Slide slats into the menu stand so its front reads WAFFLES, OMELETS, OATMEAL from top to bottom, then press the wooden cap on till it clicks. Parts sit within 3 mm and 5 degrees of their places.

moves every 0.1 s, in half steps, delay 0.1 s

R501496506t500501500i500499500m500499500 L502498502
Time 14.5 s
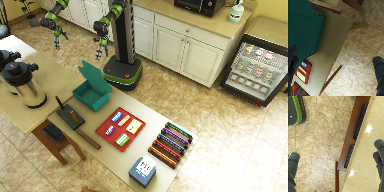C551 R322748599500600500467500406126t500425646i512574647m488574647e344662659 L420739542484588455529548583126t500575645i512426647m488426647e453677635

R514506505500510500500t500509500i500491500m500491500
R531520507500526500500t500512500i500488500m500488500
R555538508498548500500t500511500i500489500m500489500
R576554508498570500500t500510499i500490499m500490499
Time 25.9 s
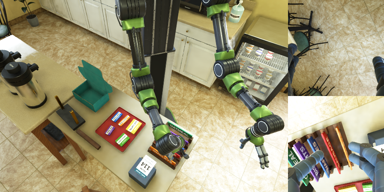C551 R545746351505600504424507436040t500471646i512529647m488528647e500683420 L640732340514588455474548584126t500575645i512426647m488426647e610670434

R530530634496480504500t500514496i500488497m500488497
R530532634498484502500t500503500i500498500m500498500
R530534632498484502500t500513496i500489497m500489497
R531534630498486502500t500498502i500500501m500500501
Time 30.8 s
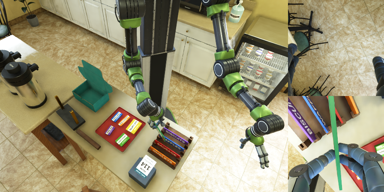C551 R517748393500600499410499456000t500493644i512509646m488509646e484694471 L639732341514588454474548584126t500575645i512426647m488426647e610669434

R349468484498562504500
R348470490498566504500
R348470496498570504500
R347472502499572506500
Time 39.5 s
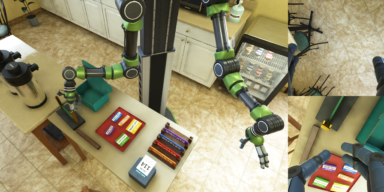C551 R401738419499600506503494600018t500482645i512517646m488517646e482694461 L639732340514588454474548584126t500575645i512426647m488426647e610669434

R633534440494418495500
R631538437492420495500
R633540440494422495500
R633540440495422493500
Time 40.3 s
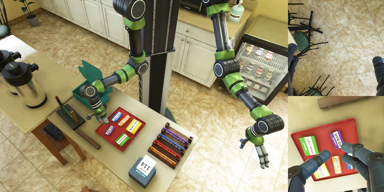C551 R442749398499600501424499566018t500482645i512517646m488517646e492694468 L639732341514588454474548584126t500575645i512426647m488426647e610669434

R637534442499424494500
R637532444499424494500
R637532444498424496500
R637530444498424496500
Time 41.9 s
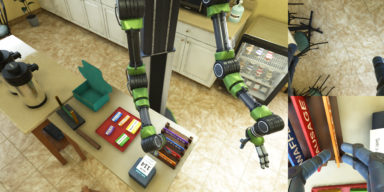C551 R525768361503600505436506423018t500482645i512517646m488517646e494687426 L640732340514588454474548584126t500575645i512426647m488426647e610670434

hold
hold
hold
hold
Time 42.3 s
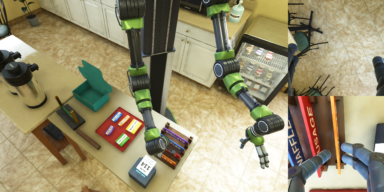C551 R528769361503600505441506420018t500482645i512517646m488517646e496685423 L640732341514588454474548584126t500575645i512426647m488426647e610670434

hold
hold
R498498500
hold
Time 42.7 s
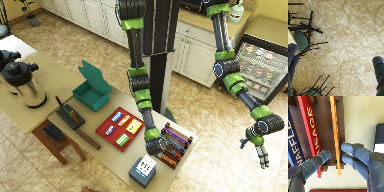C551 R528769360504600505441506420018t500482645i512517646m488517646e496685423 L640732340514588454474548584126t500575645i512426647m488426647e610670434

hold
hold
R498520502
R498542504
R498554504
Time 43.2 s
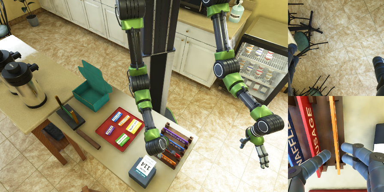C551 R528770360504600505441506420018t500482645i512517646m488517646e496685422 L640732341514588454474548584126t500575645i512426647m488426647e610670434

R500552504
R500536502
hold
hold
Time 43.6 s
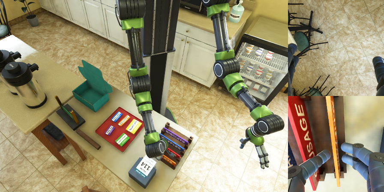C551 R528778360504600505441506420018t500482645i512517646m488517646e497683418 L640732340514588454474548584126t500575645i512426647m488426647e610670434

hold
hold
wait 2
Rt500503500i500497500m500497500
Rt500504500i500496500m500496500
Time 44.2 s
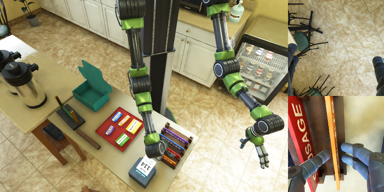C551 R528779360504600505441506420018t500482645i512517646m488517646e497682417 L640732341514588454474548584126t500575645i512426647m488426647e610670434

hold
Rt500504500i500496500m500496500
Rt500504500i500496500m500496500
Ri500496500m500496500
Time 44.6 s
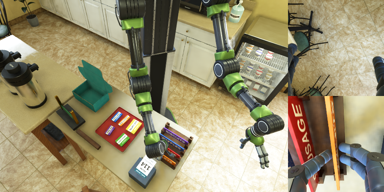C551 R528779360504600505441506420009t500487645i512513646m488513646e497682417 L640732340514588454474548584126t500575645i512426647m488426647e610670434

Rt500504500i500496500m500496500
Rt500504500i500496500m500496500
Rt500499500i500496500m500499500
Rt500508496i500494497m500494497
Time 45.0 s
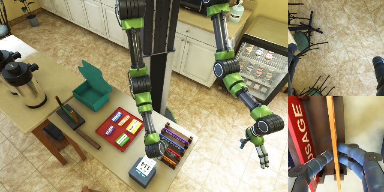C551 R528779360504600505441506420003t500489646i512510647m488510647e497682417 L640732341514588454474548584126t500575645i512426647m488426647e610670434

Rt500517491i500488494m500487494
Rt500524486i500483491m500482491
R500494502
R498476504t500521488i500482491
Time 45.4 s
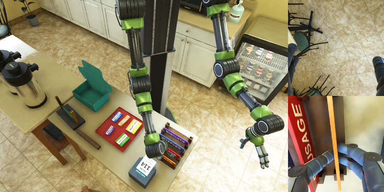C551 R528779360504600505441506420000t500491644i512509646m488509646e497682417 L640732340514588454474548584126t500575645i512426647m488426647e610670434

R493458507500504500500
R478442516500516500500
R459434528498530500500
R435424543498546500500
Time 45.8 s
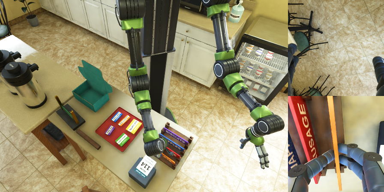C551 R526773361504600505437506422000t500492644i512509646m488509646e495685422 L640732340514588454474548584126t500575645i512426647m488426647e610670434

R418418556498558500500
R403416564500566500500
R395418565500570500500
R387424565498572500500
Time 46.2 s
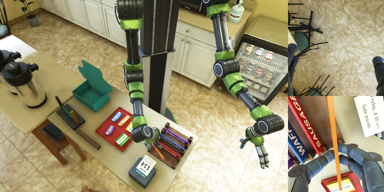C551 R513760370505600502416506446000t500492644i512509646m488509646e488692442 L639732341514588454474548584126t500575645i512426647m488426647e610670434

R383432562498572500500
R377440560498570502500
R371446557500570502500
R368454555500568504500
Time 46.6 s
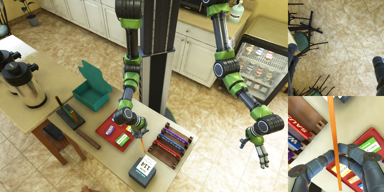C551 R494749379506600499402505482000t500492644i512509646m488509646e486694461 L639732341514588454474548584126t500575645i512426647m488426647e610669434

R364458552500566504500
R362464550499564506500
R360468550499564506500
R360472552499566506500
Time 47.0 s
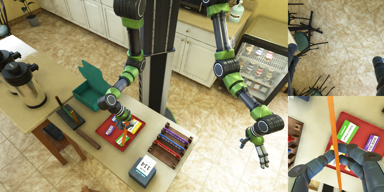C551 R473743387504600497402504518000t500492644i512509646m488509646e489694470 L639732341514588454474548584126t500575645i512426647m488426647e610669434

R360474552499568506500
R360476554499572506500t500520490m500482491
R360480554501574506500
R359482556501578506500
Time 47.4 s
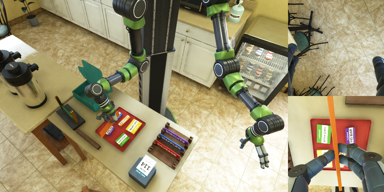C551 R451739395500600496415503553000t500492644i512509646m488509646e493694471 L639732340514588454474548584126t500575645i512426647m488426647e610669434

R359484558501580506500
R361486560501582506500
R361486560503584506500
R361488562503588506500
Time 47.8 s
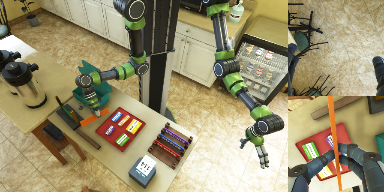C551 R429736404497600497446501584000t500492644i512509646m488509646e493694467 L639732340514588454474548584126t500575645i512426647m488426647e610669434

R361490562505590507500
R361492564505592507500
R361494564505592507500
R360494566505592507500
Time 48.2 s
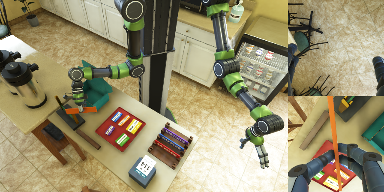C551 R407735414494600502493497600000t500492644i512509646m488509646e488694463 L639732341514588454474548584126t500575645i512426647m488426647e610669434

R360494566505592507500
R363496564506592505500
R371500559506586505500
R392504549506572505500
